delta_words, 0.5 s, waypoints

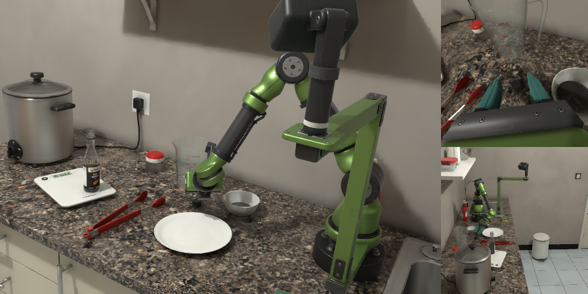R -17 561 1161, -12 60 79, 99 0 15, 54. Camera 625, 3 35 94, 100 -8 0

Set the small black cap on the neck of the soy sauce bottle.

R left 3 down 26 away 14 tipaway 0 close 8
